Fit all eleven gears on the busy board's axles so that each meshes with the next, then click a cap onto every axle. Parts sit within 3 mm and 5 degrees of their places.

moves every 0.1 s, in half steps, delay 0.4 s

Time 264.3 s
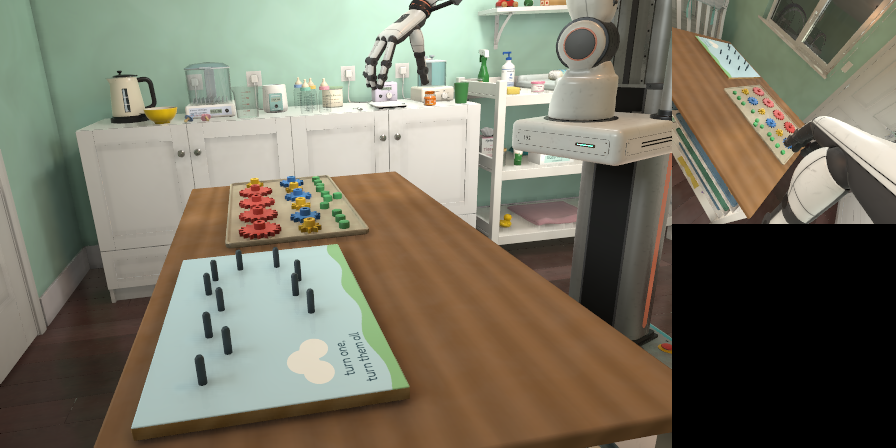C518 R543516622500600500413500451136t521485675i530648677m506649678r482650673l460647646e640410580

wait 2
Ri501500500m501500500r500485502l500497502
Ri503500500m502500500r501441491l502469509
Ri503500500m503500500r502417458l509424494
Rr503431425l510414454
Rr502469435l506447436
Rl501487452
R501500498r501500492l499502479
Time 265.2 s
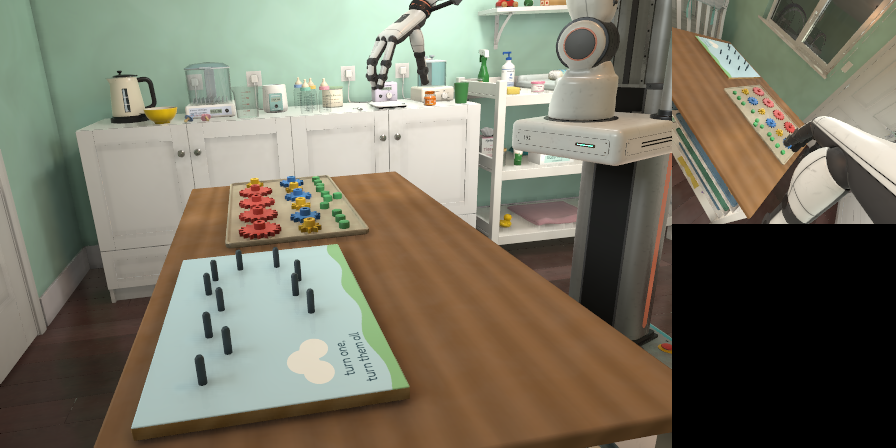C518 R544516622500600500413500451136t521485675i533648677m508649678r483588660l464608655e640410580

Rr501500497l501501493
Ri501500500l501500497 B502502495
Rl501500498 B508508482
R501498498 B516515465
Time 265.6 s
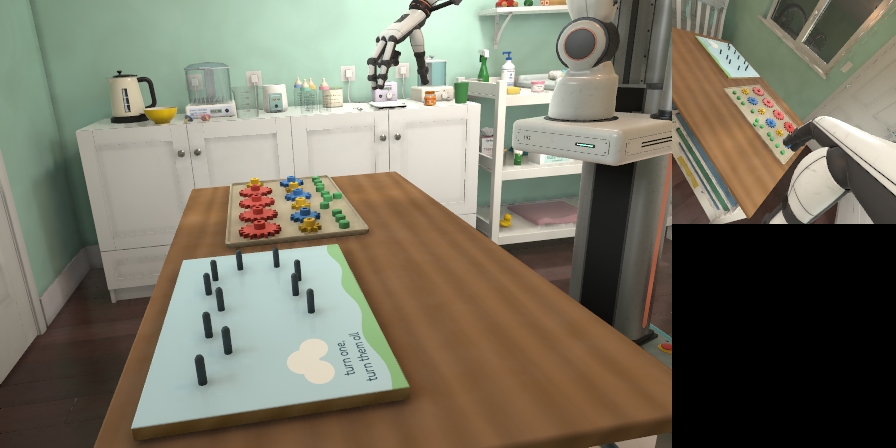C518 R543516622499600500413500451136t521484675i533648677m509649678r485557596l469555589e640410580

B523521451
B528526440
B530528434
B530527435
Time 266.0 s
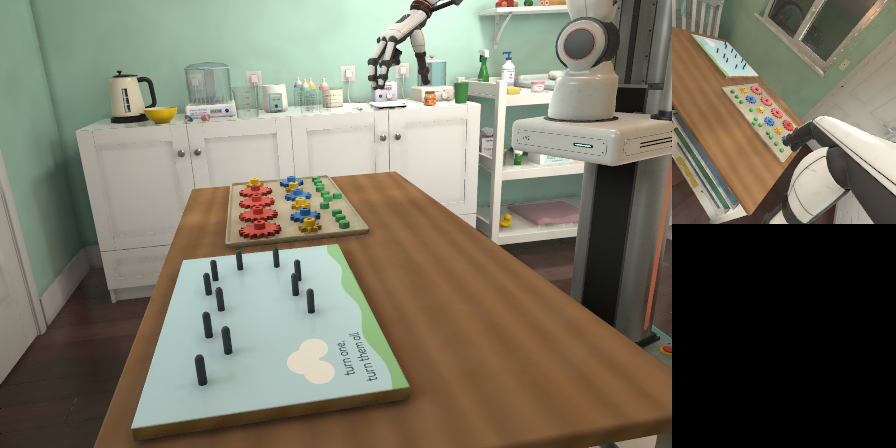C518 R545516624500600500410500456136t521484675i534648677m509649678r486557594l470555585e639410577

B527524440
B522520452
B515514466
B507507484
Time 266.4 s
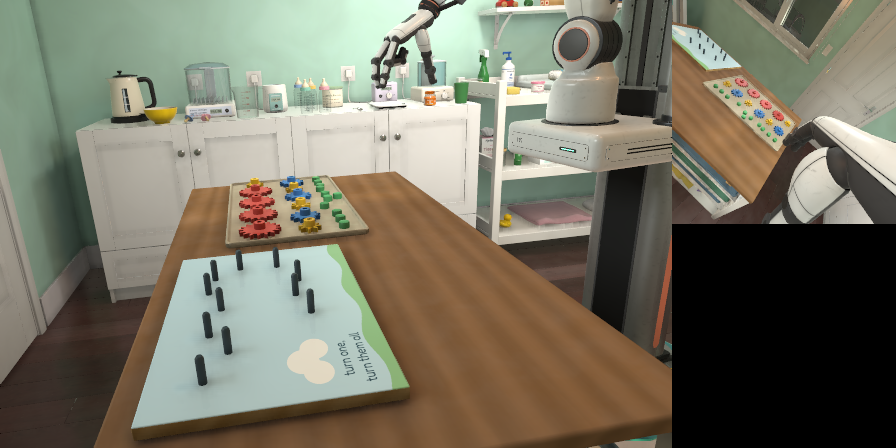C518 R549516629500600500404500473136t521484675i534648677m509649678r486557594l470555585e633410565

hold
hold
hold
hold
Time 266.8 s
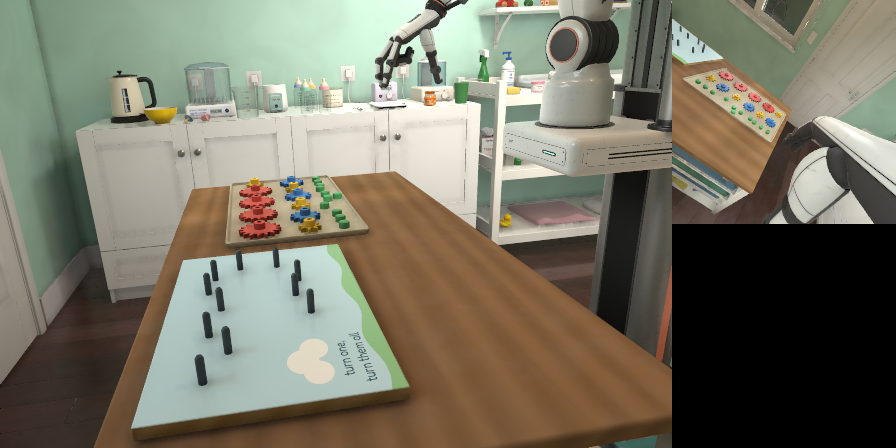C518 R552516632500600500401500484136t521484675i534648677m509649678r486557594l470555585e629410559

hold
R500504498
R500514498e500516500
R500528500e500530500
R502538500e500540500
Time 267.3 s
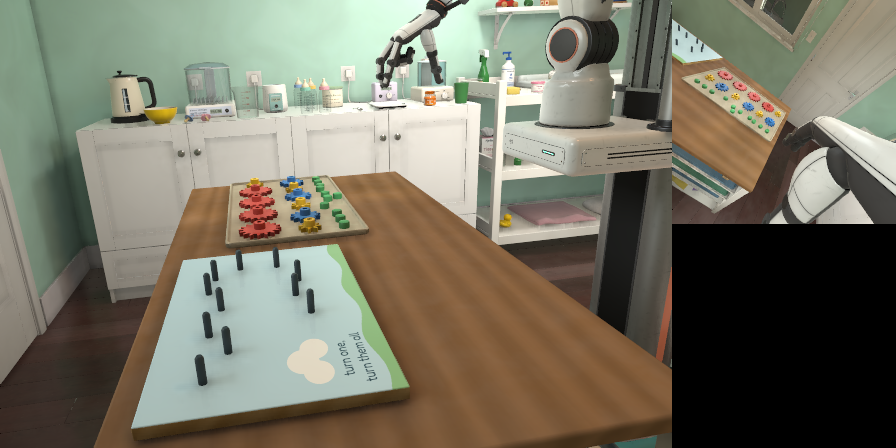C518 R552516632500600500401500484136t521484675i534648677m509649678r486557594l470555585e629410560

R502546500e500542502
R500552498e498544504
R500548498e498542502
R500540498e500540500
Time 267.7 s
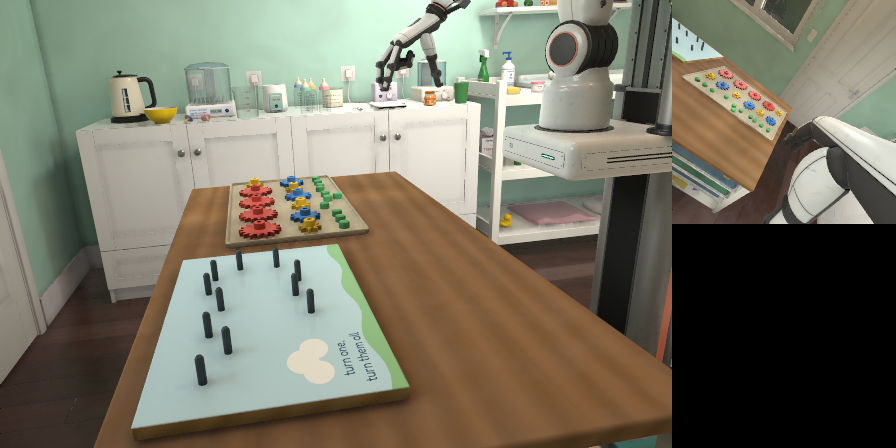C518 R552521632500600500401500483136t521484675i534648677m509649678r486557594l470555585e629415560

R500538498e500540498
R500540498e500542500
R500536498e502542498
R500540500e500542500
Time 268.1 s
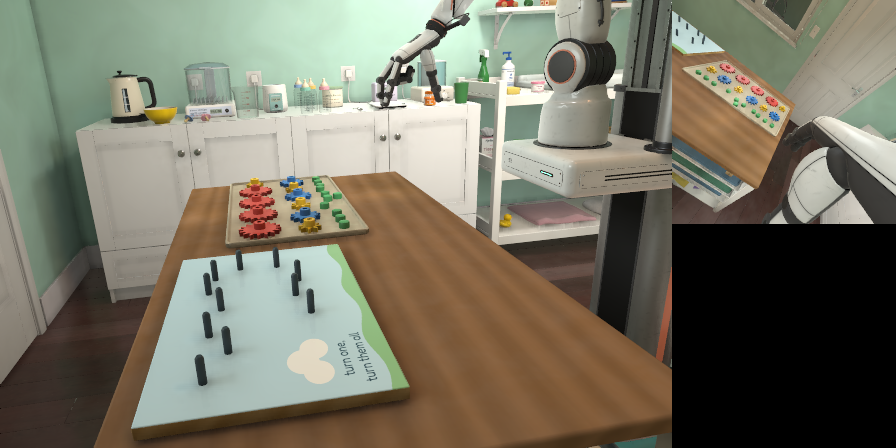C518 R552532632500600500401500483136t521484675i534648677m509649678r486557594l470555585e628425560

R500540500e500542500
R502542498e500542500
R502540498e500542500
R500538500e500540500
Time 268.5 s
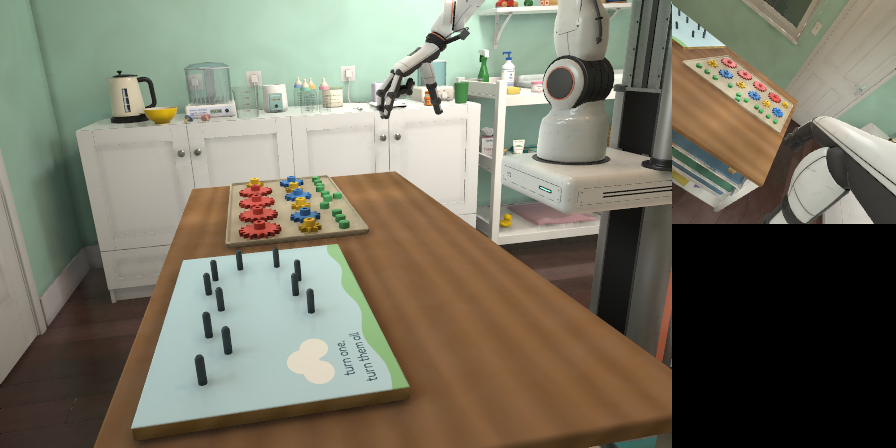C518 R552540632500600500401500484136t521484675i534648677m509649678r486557594l470555585e629434560

R500538500e500540500
R500536498e502540498
R500528498e504540496
R500516498e502528496
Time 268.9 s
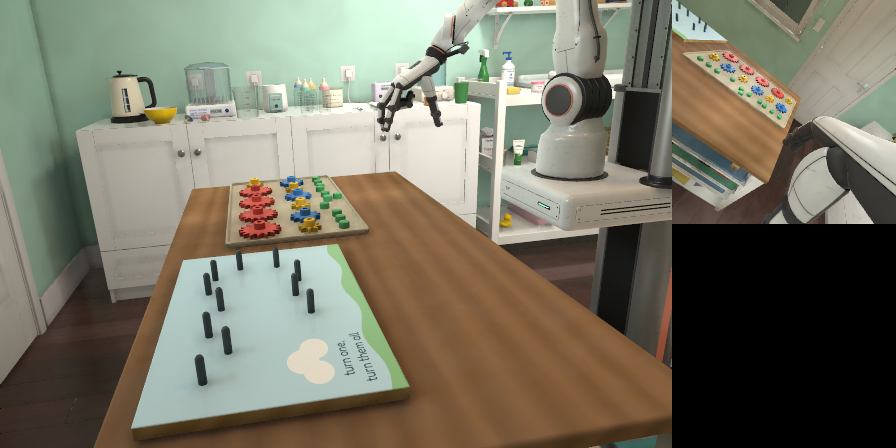C518 R552550632500600500401500483136t521484675i534648677m509649678r486557594l470555585e629443560

hold
hold
hold
hold
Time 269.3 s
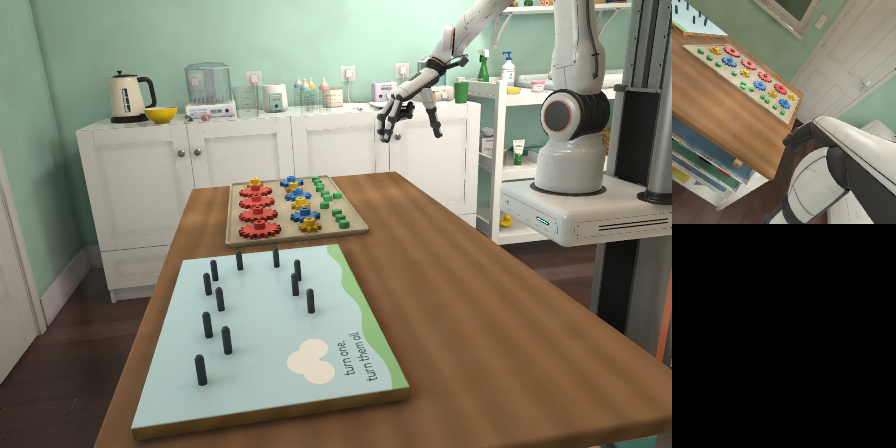C518 R552557632500600500401500484136t521484675i534648677m509649678r486557594l470555585e629451559

hold
R490500495t500504501i500493501m500496500
R475500489500502500500t500510501i500487501m500490500
R461500482t500511501i500486500m500488500
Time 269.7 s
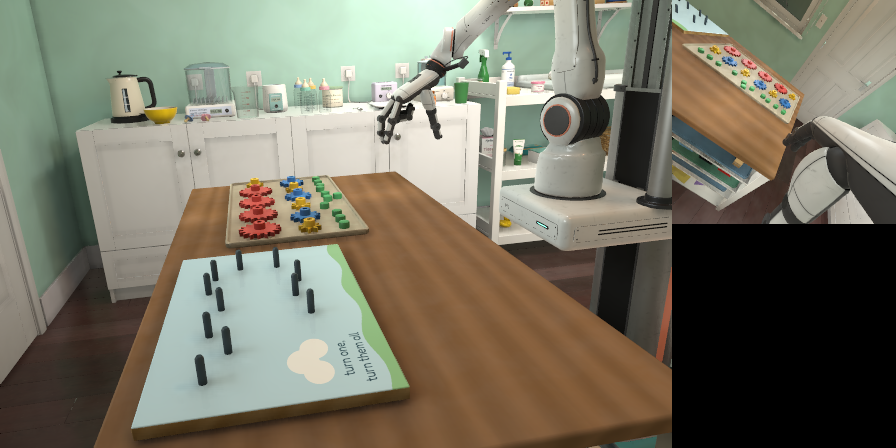C518 R552557632500600500401500483136t521484675i534648677m509649678r486557594l470555585e629451559

R453498478500502500500t500513500i500489500m500488500
R443498473500504502500t500512500i500489500m500488500
R436498469502504502500t500512500i500487500m500488500
R432500467502504502500t500513500i500488500m500488500
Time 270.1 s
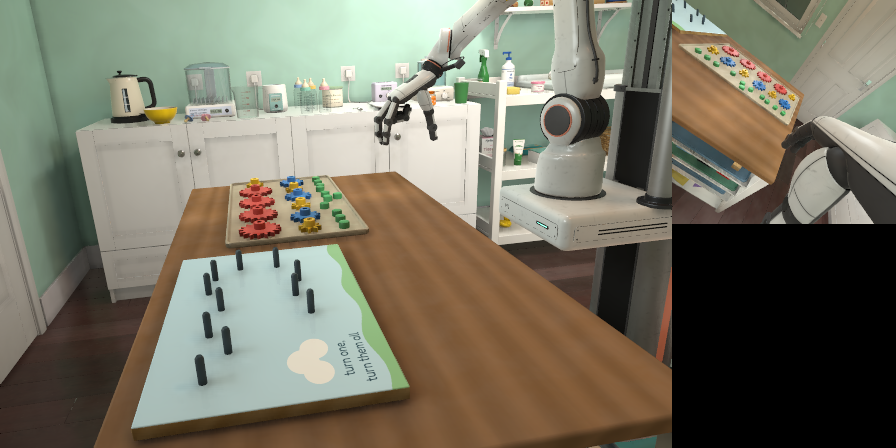C518 R547557630500600500401500484122t522494677i534635678m509640678r486557594l470555585e628451560

R430500467500504502500t500512500i500488500m500488500
R430500467500504502500t500511500i500488500m500488500
R430498467500506502500t500510500i500488500m500488500
R432498467t500510500i500488500m500488500
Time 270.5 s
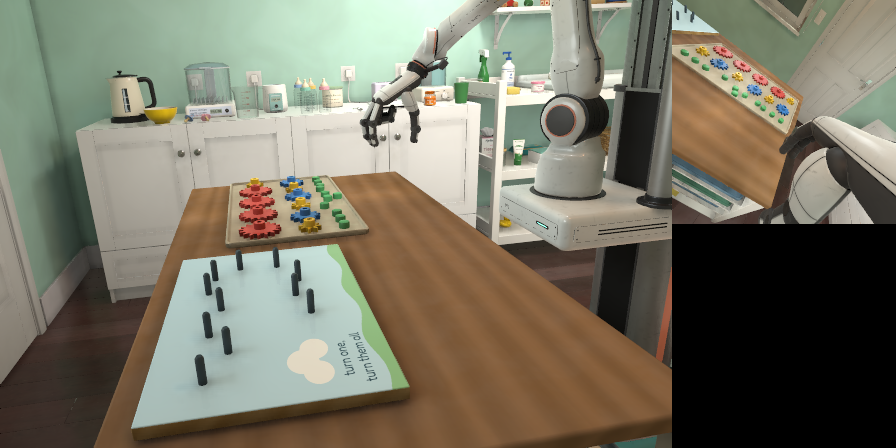C518 R534557624501600501401501487092t522509677i534620678m509624678r486557594l470555585e625451560

R432498467500504504500t500509500i500488500m500488500
R430500467500506504500t500509500i500488500m500488500
R430500467500506502500t500510500i500495500m500488500
R430498467500506502500t500510500i500496500m500495500
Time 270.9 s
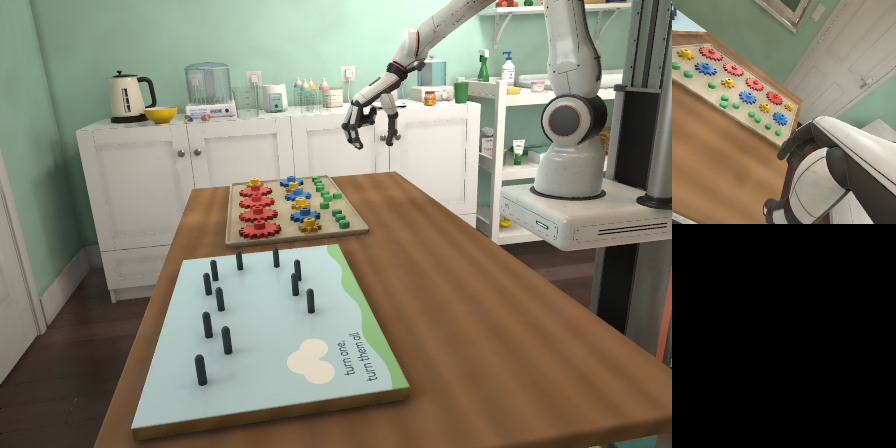C518 R518557617501600500400501491063t522523677i534604678m509609678r486557594l470555585e620452562

R432498467502506504500t500509500i500498500m500495500
R432498467502506504500t500507499i499493499m500495499r500501499l501500498
R430498469t500501500i500499500m500498500r500501500l501500499
R432498469500504502500t500502500i500499500m500499500
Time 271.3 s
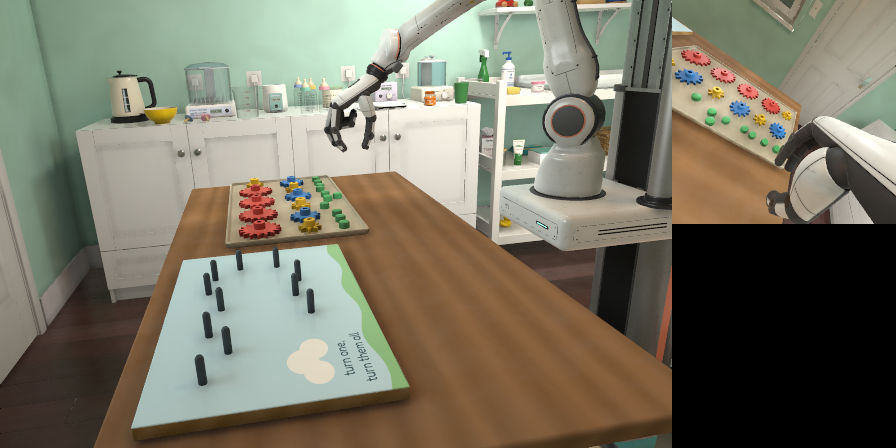C518 R503557610501600500400501495039t522535677i534594678m509595678r486557594l470555585e614454563

R430498467500506502500t501513497i499496499m500494498r499500498l500501498
R430498467500506504500t500501500i500501500m500501500r500500501l500500501
R432498469500506504500l500500501
R432498469500506502500
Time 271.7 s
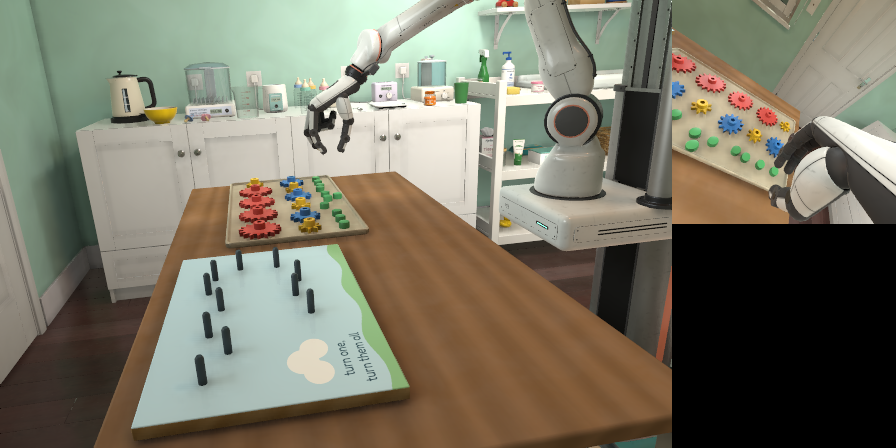C518 R488557603501600500400501498030t522540676i534591678m509592678r486557593l470555584e606456564

R432498469500504502500
R432500467500504502500
R432498467500506502500
R432498467
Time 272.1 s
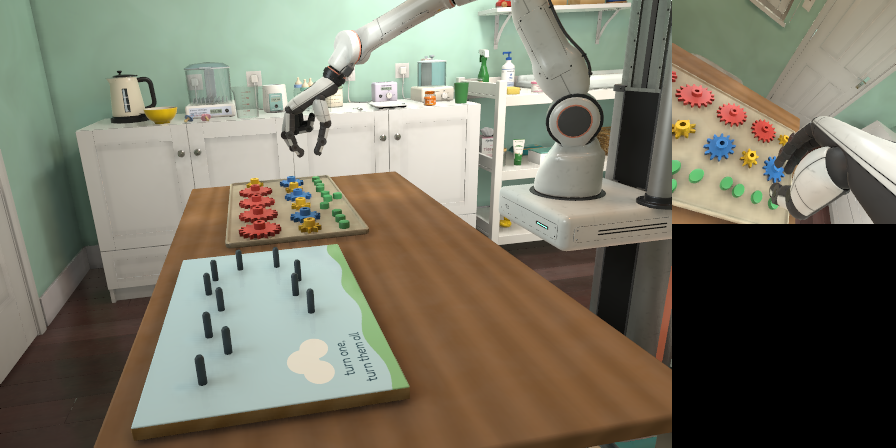C518 R472557597501600500400501503029t522542676i533591678m509592678r486557594l470555585e596460564

R432500469502504504500
R432506469500506504500
R436512471
R447520477500504502500
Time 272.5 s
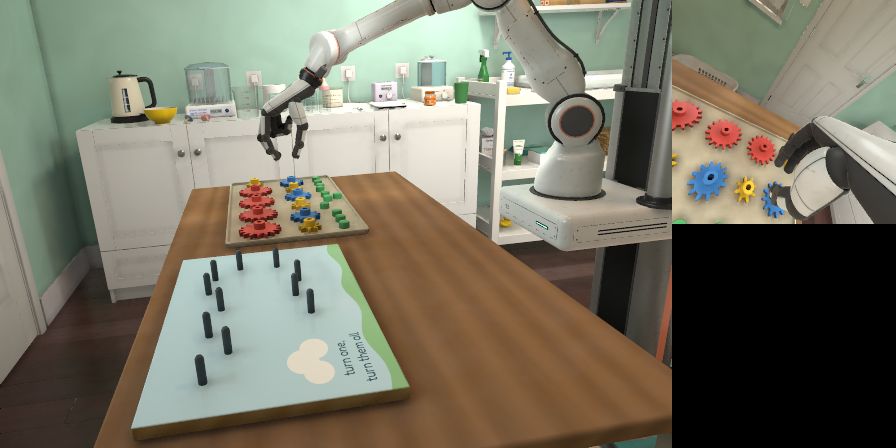C518 R457557590502600500400502506030t521541676i533592678m509592678r486557594l470555585e585467564

R459526480
R473530487
R486530495500502504500
R496522498
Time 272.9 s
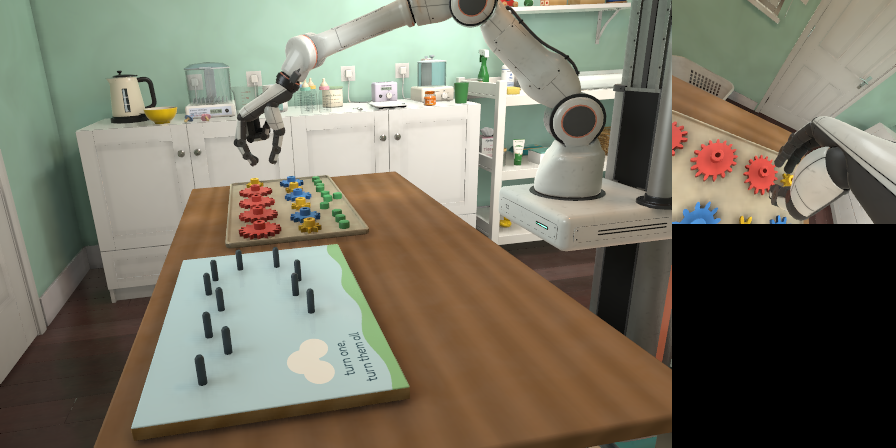C518 R443560584501600500400501509030t522541676i533592678m509592678r486557594l470555585e574475563

R502514500
R502504500
hold
hold
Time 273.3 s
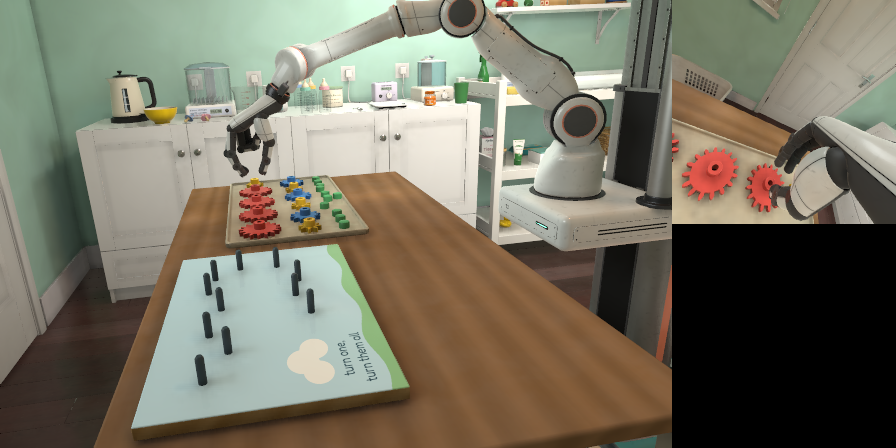C518 R439567582500600500401500511030t522541676i533592678m509592678r486557594l470555585e571479562

hold
hold
hold
R504496502
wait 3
R504510498
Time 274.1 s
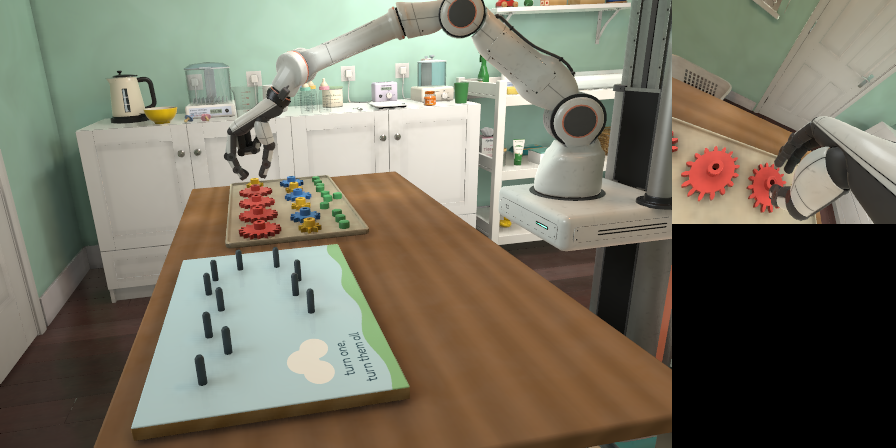C518 R439567582500600500401500511030t522541676i533592678m509592678r486557594l470555585e571478562

R506520496500500502500
R504528498
R502528500
R502526500
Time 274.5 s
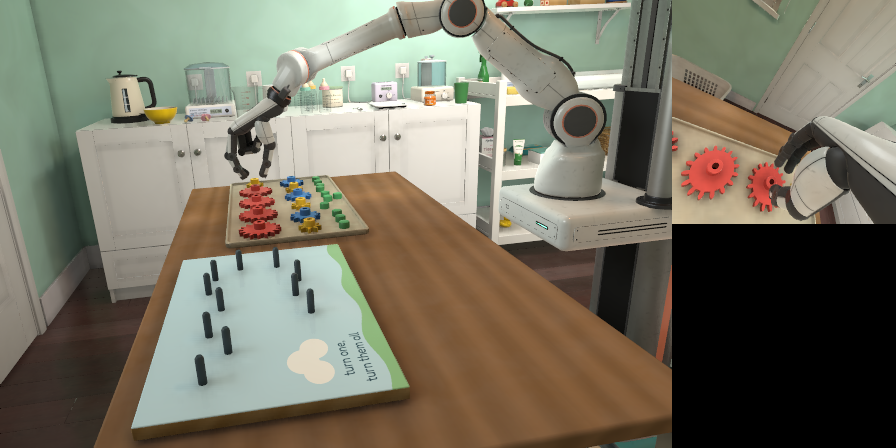C518 R439567582500600500401500511030t522541676i533592678m509592678r486557594l470555585e571478562

R502516500
R502506500
R502504500
hold
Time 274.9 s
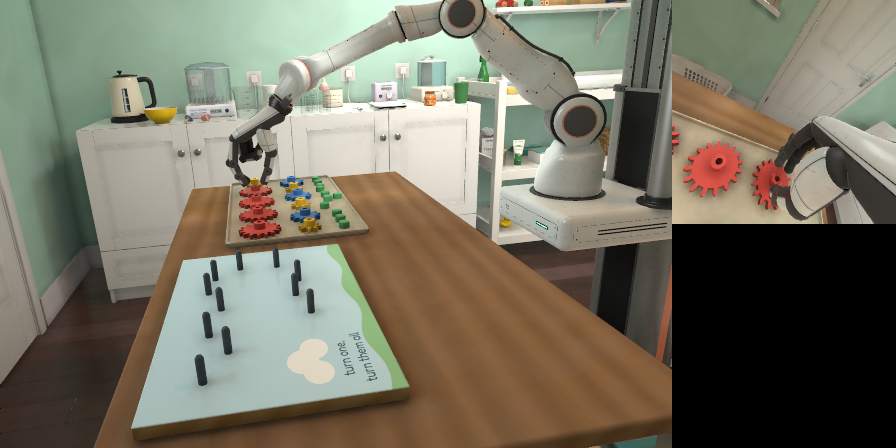C518 R439574582499600500401499511030t522541676i533592678m509592678r486557594l470555585e570479563

hold
Rt500502500i500498500m500498500
R502502500t500505500i500496500m500495500
Ri500495500
R502502500t500505500i500495500m500495500
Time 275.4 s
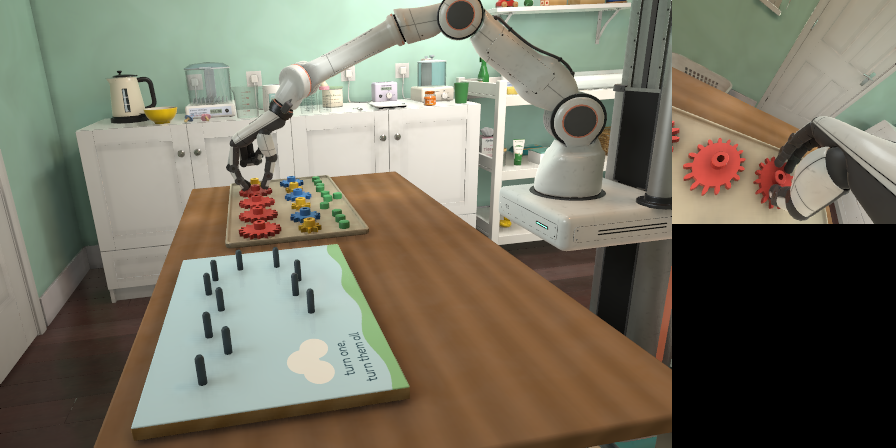C518 R439575582499600500401499511030t522541676i534592678m509592678r486557594l470555585e570480563

Rt500504500i500495500m500495500
Rt500504500i500495500m501500500
Rt500505500i500500499m500501500
R504500500t500505500i500501500
R502484500t500502499i499497499m500497499r499500499
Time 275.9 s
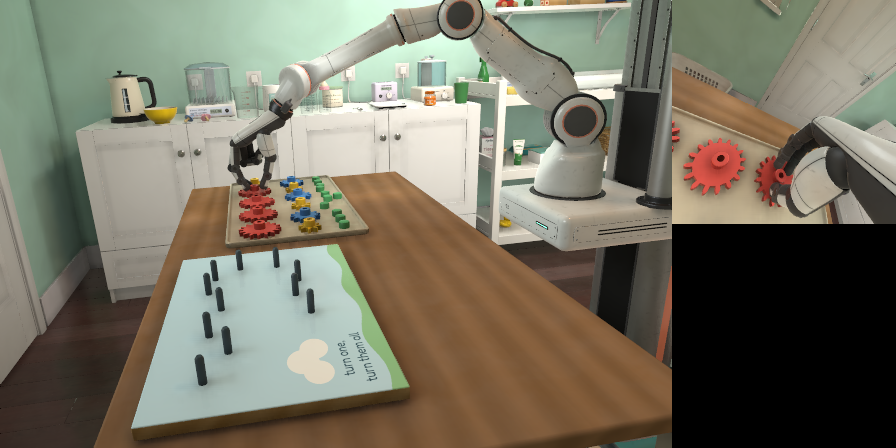C518 R439575582499600500401499511020t522545677i534586678m509587678r486557594l470555585e570480563

R502464498t500507498i499492499m500494498r499500497l500500497
R505436486500498500500t501512496i498490497m500492497r500500496l501500496
R510420469500496500500t501515495r500500496l501501496
R517430439502492500500i499492498m500493498r500500496l501501496
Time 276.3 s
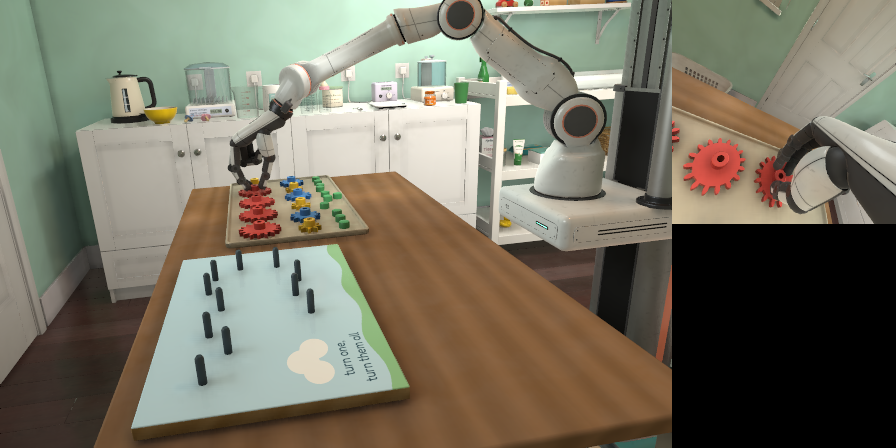C518 R439575582499600500401499511017t522549677i534586678m509588678r486557594l470555585e570479563

R524452413500488500500t502515496r500500496l501501496
R527476395500486500500r500501496
R529488392500486498500t503514496m499493497r500501496l500501497
R531496390500486498500
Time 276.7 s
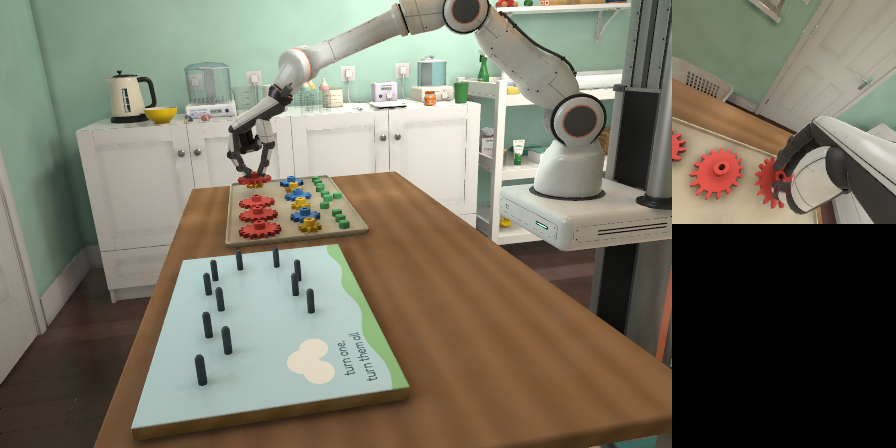C518 R440561577498600500400498509014t521549676i533582678m509585678r486557590l470556581e575474559

R531496392500484498500r500501496l500501497
R531498392500484498500
R529498392498484498500i498492497r499501497l500501497
R531500392498484500500
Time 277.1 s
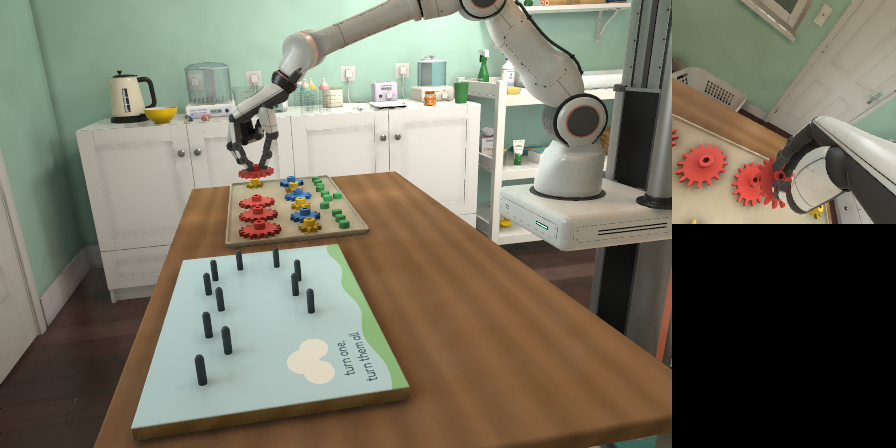C518 R446557555499600500400499499013t521549676i534582678m509585678r486558584l470557576e581468552

R529498394498484500500r499502498l500501499
R529498394498484498500
R529498392498482498500
R531498394498482500500
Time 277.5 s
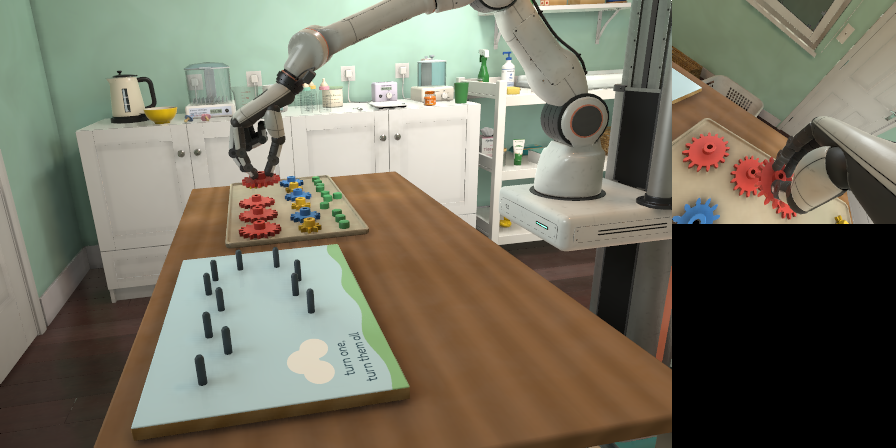C518 R452557531499600501401499487013t521549676i534582678m509584678r486559581l469559573e585465545

R531496394498484500500
R529496394498484500500
R529498394498482498500
R529500394498482498500
